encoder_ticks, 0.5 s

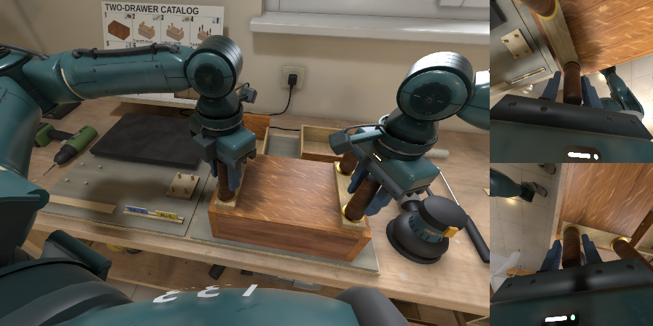R joints 98 25 -93 104 97 -88 -54, 411 -47 212, 0 1 -100, 73 69 0, 39. L joints 88 56 -80 129 95 -97 55, 345 197 215, 0 0 -100, -32 -95 0, 39. Torso joints 491. Base. Head 26 45. Camera 103 36 541, 63 31 -71, 44 -90 0
3160,2328,993,3235,3154,1043,1436,39,3054,2684,1134,3513,3126,941,2669,39,491,0,0,2048,2345,2561

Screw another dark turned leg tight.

3136,2328,1023,3234,3137,1017,657,39,3064,2682,1122,3508,3131,944,3446,39,490,0,0,2048,2345,2561
